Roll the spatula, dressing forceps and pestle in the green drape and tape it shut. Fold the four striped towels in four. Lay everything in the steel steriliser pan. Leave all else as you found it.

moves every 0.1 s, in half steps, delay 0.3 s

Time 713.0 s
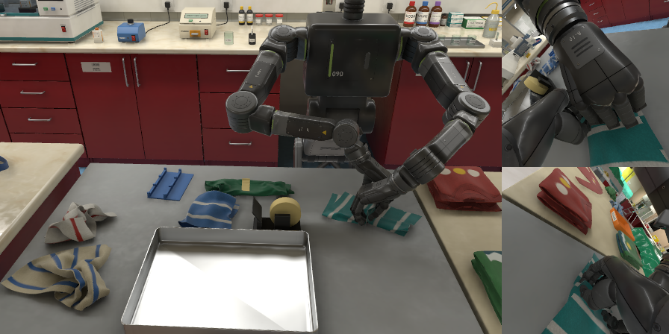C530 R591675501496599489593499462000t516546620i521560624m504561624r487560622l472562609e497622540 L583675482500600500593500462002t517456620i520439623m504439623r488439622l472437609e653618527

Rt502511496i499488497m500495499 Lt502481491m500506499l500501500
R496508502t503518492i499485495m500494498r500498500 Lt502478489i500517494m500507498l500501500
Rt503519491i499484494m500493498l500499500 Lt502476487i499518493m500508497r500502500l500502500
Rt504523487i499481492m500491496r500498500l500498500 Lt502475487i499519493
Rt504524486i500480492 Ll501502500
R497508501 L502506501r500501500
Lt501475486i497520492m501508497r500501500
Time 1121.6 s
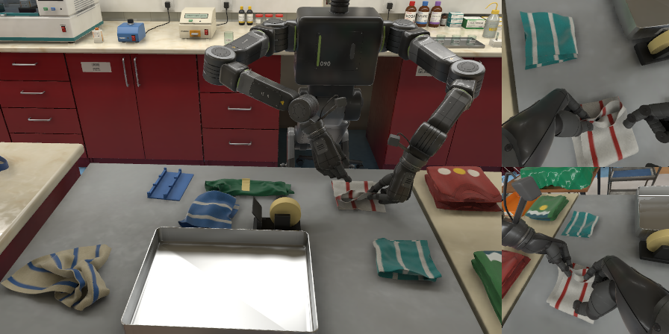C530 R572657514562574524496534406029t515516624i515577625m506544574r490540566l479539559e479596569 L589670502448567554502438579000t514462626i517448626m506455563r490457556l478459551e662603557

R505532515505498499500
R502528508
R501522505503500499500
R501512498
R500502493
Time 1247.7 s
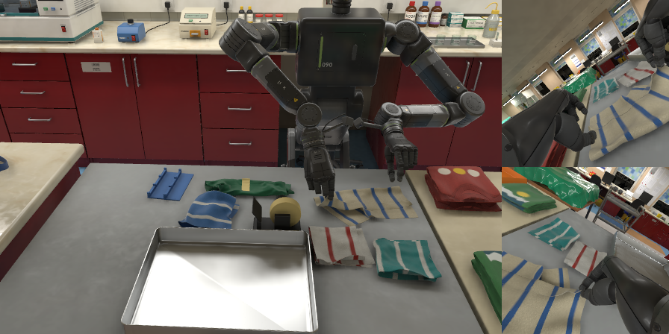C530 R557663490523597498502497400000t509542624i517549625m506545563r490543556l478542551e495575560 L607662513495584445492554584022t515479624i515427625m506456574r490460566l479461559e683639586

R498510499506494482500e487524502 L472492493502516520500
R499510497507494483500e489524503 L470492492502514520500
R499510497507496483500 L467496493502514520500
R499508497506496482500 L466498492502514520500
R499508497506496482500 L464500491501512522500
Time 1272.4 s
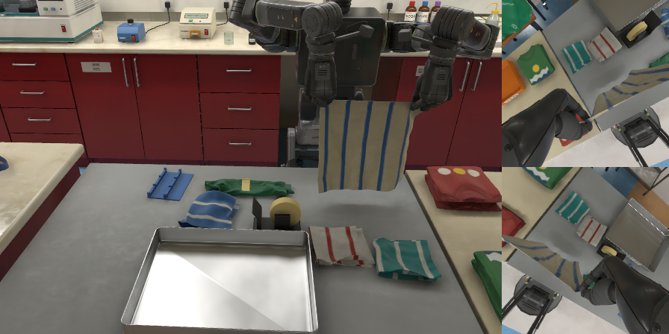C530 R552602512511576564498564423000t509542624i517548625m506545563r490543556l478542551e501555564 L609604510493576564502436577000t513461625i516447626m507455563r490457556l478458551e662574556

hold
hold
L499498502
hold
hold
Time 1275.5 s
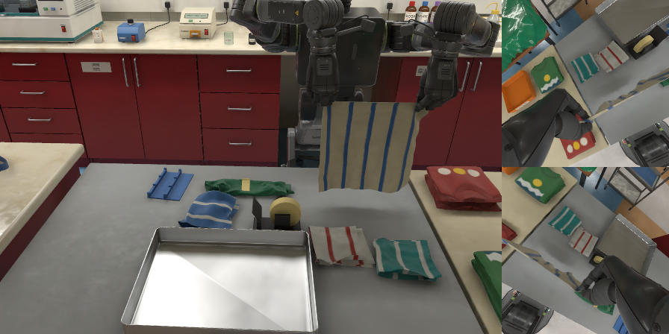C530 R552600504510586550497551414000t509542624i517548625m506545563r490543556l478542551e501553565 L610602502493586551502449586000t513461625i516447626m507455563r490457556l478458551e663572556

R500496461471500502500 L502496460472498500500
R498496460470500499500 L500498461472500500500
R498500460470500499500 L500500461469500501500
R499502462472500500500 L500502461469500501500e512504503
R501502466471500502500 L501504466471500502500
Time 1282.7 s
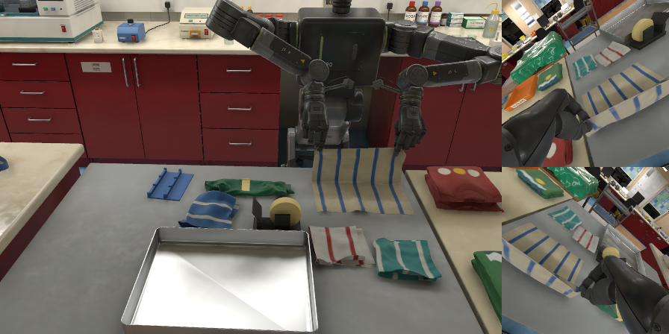C530 R554649533502600501497501400000t509542624i517547624m506545563r490543556l478542551e485561569 L612651531487599502503499600000t513461625i516448626m507455563r490457556l478458551e696598576

R498508476519500499500 L498508476517500498500
R499508474517500498500 L500508477518500501500
R499508474516500500500 L498508476518500501500
R497510473517500498500 L500508477516500500500
R498512471517500498500 L498510476517500498500
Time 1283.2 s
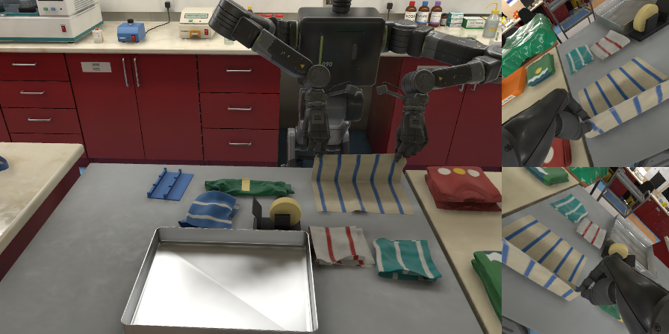C530 R554651528502599517497517401000t509542624i517547624m506545563r490543556l478542551e487562567 L612653526487598517502483599000t513461625i516448626m507455563r490457556l478458551e692596573

R498514471517500498500 L499512474517500498500
R498516471518500501500 L497514473517500498500
R498516471518500501500 L500514472516500500500
R499516469517500498500 L498514471516500500500
R497518468517500498500e527528481 L498516471516500500500
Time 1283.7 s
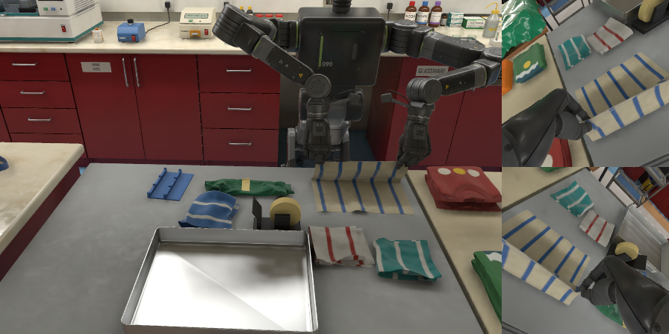C530 R554654521503595532498532405000t508542624i517547624m506545563r490543556l478542551e490566564 L611656520487594532503468595000t513461625i516448626m507455563r490457556l478458551e687597568

R496520467516500500500 L498516471517500498500
R498520467518500501500 L498518471517500498500
R498522467518500501500 L499518469517500498500
R498524467517502498500 L499520469517500498500
R497524466517502498500 L500522468517498498500e449508476
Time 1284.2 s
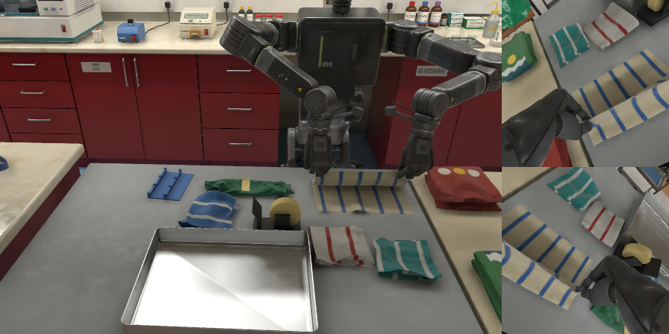C530 R553660513503588547498547412000t508542624i517547624m506545563r490543556l478542551e497575559 L611661513487587547503453588000t513461625i517448626m507455563r490457556l478458551e678600562

R497526466517500498500 L500522468516498500500e447510476
R498526464516500500500 L498522467516500500500e440510477
R499526465516500500500 L498522467516500500500
R497522468513500501500 L499520469514500499500
R498518476512500500500 L499516474510500499500
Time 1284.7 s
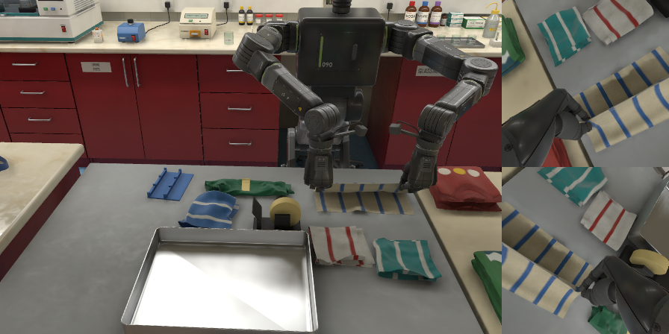C530 R553665505504580559498559420000t508542624i517547624m506545563r490543556l478542551e505584555 L611666506487580559502441581000t513461625i517448626m507455563r490457556l478458551e669602558

R497512482507500500500 L499512481508500498500
R499508490504500500500 L500508488505500499500
R498504496
R500500500502500501500
R498498503 L499498502
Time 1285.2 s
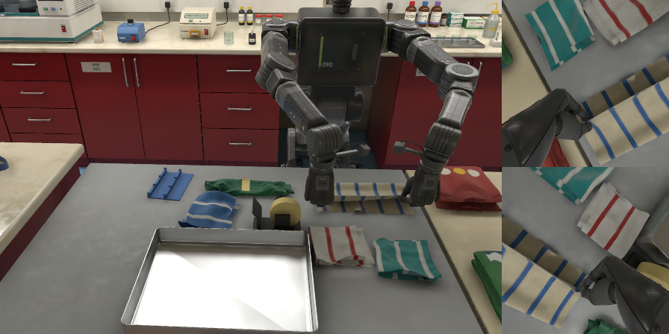C530 R553670498504573568498568427000t508542624i517547624m506545563r490543556l478542551e522597553 L611670498488573568502432573000t512461625i517448626m507455563r490457556l478458551e654605553

hold
hold
hold
hold
hold
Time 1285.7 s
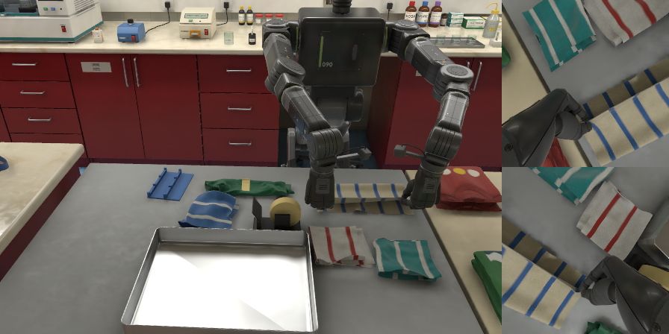C530 R553671497504572570498570428000t508542624i517547624m506545563r490543556l478542551e527600554 L611671498488572569502431572000t512461625i517448626m507455563r490457556l478458551e651605553

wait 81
R499498502493500500500 L501496503496500500500
R499498502486500501500 L499496502487502499500
R499498502478500501500 L499498502479502500500
R499498502477498500500 L499498502478502499500
R500498500477498500500 L501498503479500500500
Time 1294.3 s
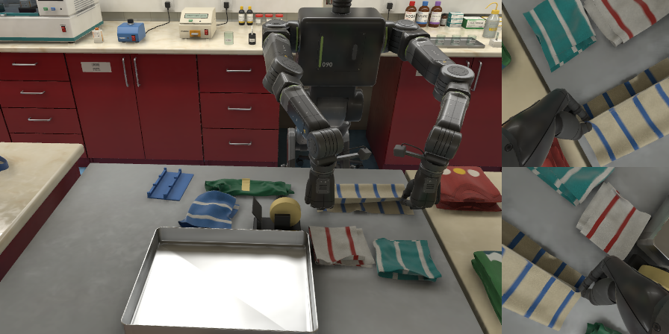C530 R553671496503574567498567426000t508542624i517547624m506545563r490543556l478542551e526599554 L611671497488573567502433574000t512461625i517449626m507455563r490457556l478458551e652605553

R500498500479500500500 L499498502481500501500
R500500500485500498500t508514495i502489495m500500502r500499502l500499501 L499498502486500501500t504484495i502513495m500501503r500500502l500501501
R500498500488500500500t507505498i500499499m500500506r500499504l500499503 L500498500488500500500t503492498i501505498m500501506r500501503l501502506
R499500497488500500500t507494500i499510501m500497509r500497507l501498507 L500498500487500499500t503503500i500494500m500502508r500502508l501502505
R500498496484500500500t507498500i499507501m500499508r500498507 L499498497484500500500t503500500i500498500m500501508r500501505
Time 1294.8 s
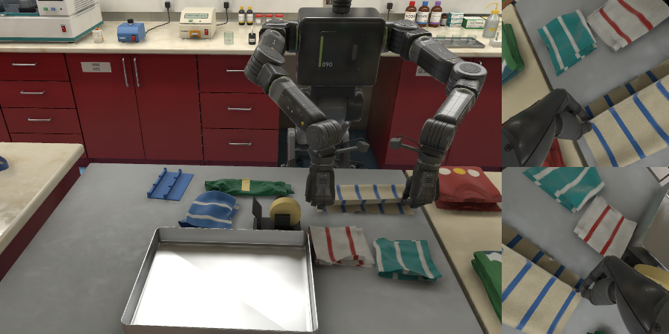C530 R553672496503585553498553415000t508542624i517547624m506545563r490543556l478542551e512592554 L611672497489584554502446584000t512461625i517449626m507455563r490457556l478459551e662604555

R498498496477500500500t509493501i498513502m500500506r500499505 L499498497478500501500t503506499i499493499l500500502
R499498497474500501500t505496500m500500502l500500502 L500500496474500501500t501502500i499497500r500500502
R500500500469500501500t501492500i499508500m500500501r500500502 L500500496469500501500t500507500i499493500l500500502e533496514
R499498502468500500500t499498500i500501500r500500501l500500501 L500500493467500502500t500503500i500497500r500500502
R499498506465500501500t498495500i499504500e470486508 L498498492465500501500t500506500i500494500r500500502l501500502
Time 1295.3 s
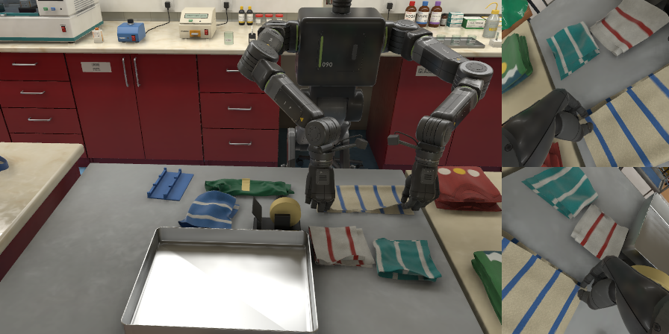C530 R553673494502592538498538408001t516535624i516559626m506543574r490540565l479539559e506587555 L611672495489591539502461592000t515464624i516442625m507457574r490459563l478461557e669604558

R499498506467500502500t499497500i500502500e466500511 L498500492465500501500t500502500i500498500m499499501
R500500504465500501500t499496500i499504500e467516509 L497500494465500501500t500504500i499496500
R499500502466500499500t500498500i500502500e470524508 L498500496467500502500i499498500
R499502502470500499500t500498500i500502500 L500502500471500502500t500503500i499497500
R501500503475500499500 L499502502474500501500
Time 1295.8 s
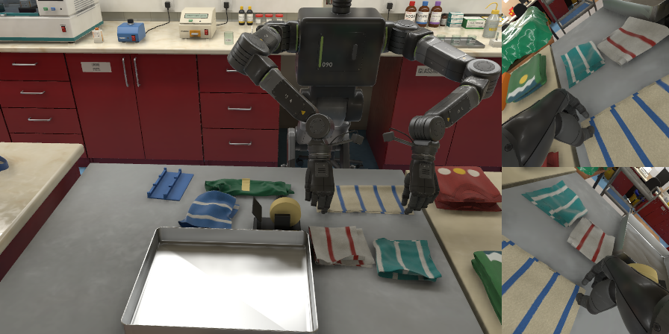C530 R553673493501599514498514401009t515530624i515563626m506543574r490540566l479539559e500584557 L611673492489598514502486599008t515469624i516437625m506457574r490459566l479461559e674604561

R501502503479500500500 L499500502480500502500i500499500
R499502502484500500500 L499500502486500501500
hold
hold
hold
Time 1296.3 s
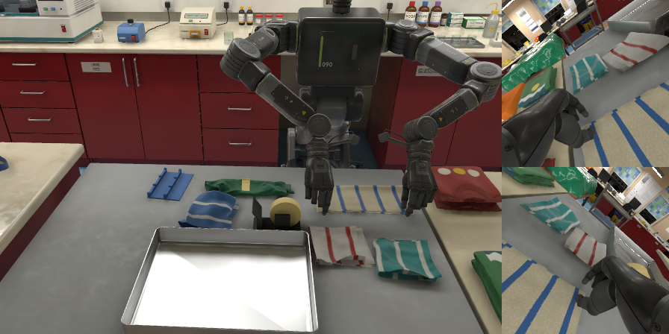C530 R553674492502600492498492400012t515527624i515566626m506543574r490540566l479539559e495588558 L610674491487599493502508600013t515473624i515434625m506456575r490459566l479461559e679607564

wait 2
Ri500501500 Li500499500
R501492503 L498494503498500499500
R501488503497500501500t500499500 L498488503t500501500
R499480502 L501480503496500500500
R498476503496500500500t500498500i500502500 L501476503t500502500i499498500
R500468504496500500500t500499500 L500470504495502501500t500501500e510486503
R501466505496500500500t500498500i499503500 L497464505t500502500i499497500e507480500
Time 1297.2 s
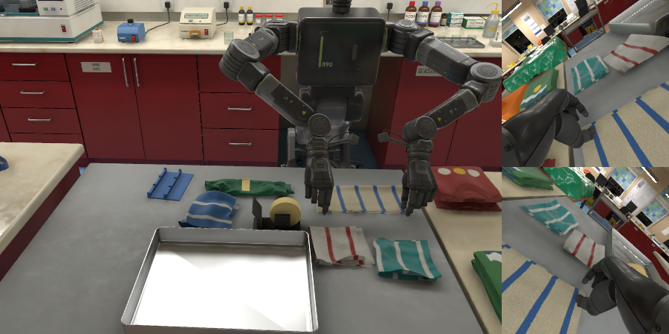C530 R553673492501599489498489401013t515527624i515566626m506543574r490540566l479539559e494588559 L610673490488599490502510599013t515473624i516434625m506456575r490459566l479461559e680608565

R499464506496500500500 L499462506496500500500i500498500
R498464508t500497500i500502500 L499464509t500502500i500498500
R498462511497500501500i500502500e495474504 L501464510497500501500t500502500i500498500
R500464512497500501500t500498500i500502500 L500464512497500501500t500502500i500498500
R501466514t500498500i500502500 L501466514t500503500i500497500
